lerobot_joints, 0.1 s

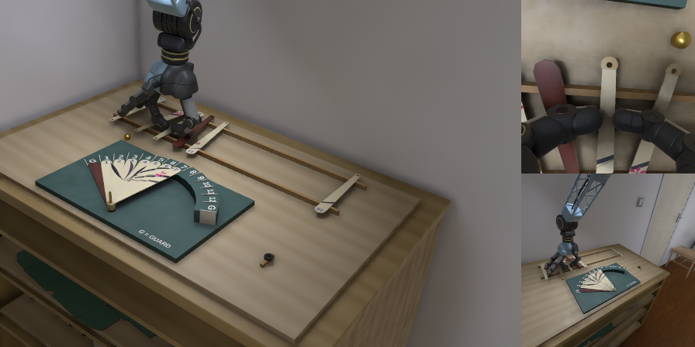R joints 6 61 19 83 -20 41 -77, 820 106 809, -2 7 -100, -10 99 7, 8, tips 0 -17 158, 30 122 160, 0 14 160, -30 122 159. Torso joints 559. Camera -65 -796 1472, 69 49 -52, 61 -79 7
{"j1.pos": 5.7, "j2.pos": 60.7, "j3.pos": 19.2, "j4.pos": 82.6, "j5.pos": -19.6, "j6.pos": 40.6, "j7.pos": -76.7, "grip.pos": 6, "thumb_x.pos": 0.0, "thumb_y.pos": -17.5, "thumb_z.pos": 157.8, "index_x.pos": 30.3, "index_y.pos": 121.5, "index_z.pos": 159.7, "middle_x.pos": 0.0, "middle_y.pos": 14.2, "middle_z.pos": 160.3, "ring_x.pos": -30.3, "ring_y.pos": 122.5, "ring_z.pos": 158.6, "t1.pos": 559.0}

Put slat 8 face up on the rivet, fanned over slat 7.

{"j1.pos": 6.8, "j2.pos": 58.8, "j3.pos": 20.0, "j4.pos": 84.5, "j5.pos": -18.9, "j6.pos": 40.2, "j7.pos": -76.9, "grip.pos": 0, "thumb_x.pos": 0.0, "thumb_y.pos": -12.2, "thumb_z.pos": 154.8, "index_x.pos": 30.3, "index_y.pos": 113.5, "index_z.pos": 165.7, "middle_x.pos": 0.0, "middle_y.pos": 4.6, "middle_z.pos": 154.6, "ring_x.pos": -30.3, "ring_y.pos": 114.5, "ring_z.pos": 164.6, "t1.pos": 559.1}
